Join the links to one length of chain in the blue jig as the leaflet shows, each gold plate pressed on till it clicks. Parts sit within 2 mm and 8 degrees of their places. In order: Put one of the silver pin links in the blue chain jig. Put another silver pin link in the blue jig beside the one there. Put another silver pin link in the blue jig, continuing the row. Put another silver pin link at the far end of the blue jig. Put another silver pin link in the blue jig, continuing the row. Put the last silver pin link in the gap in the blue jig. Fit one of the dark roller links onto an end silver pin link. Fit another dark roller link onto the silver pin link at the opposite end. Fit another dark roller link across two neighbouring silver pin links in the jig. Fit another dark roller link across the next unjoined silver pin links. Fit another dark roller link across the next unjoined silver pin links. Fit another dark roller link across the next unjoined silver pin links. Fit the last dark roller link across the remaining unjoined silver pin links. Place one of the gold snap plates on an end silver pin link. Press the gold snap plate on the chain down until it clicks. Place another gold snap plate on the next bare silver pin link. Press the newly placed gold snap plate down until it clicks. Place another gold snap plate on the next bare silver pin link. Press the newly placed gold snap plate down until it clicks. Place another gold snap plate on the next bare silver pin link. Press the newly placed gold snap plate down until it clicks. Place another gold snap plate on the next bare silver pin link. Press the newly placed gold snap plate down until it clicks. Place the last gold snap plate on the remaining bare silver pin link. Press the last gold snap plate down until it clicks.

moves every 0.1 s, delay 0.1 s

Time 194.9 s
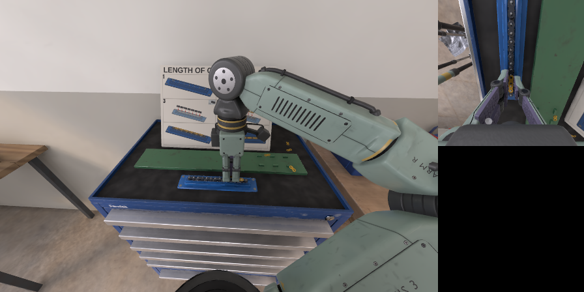C537 R511573320504600495505505600010e580541275 E499537

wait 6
R500502500499500500500
R500505500
R500505500
hold
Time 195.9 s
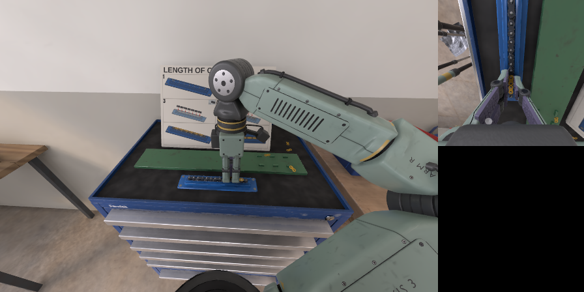C537 R511574320504600494505506600010e580541276 E499537

R500501500
hold
hold
hold
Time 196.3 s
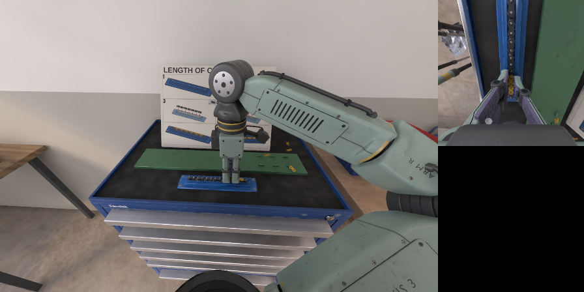C537 R511575320503600494505506600010e580542276 E499537

hold
hold
R500500500
hold
hold
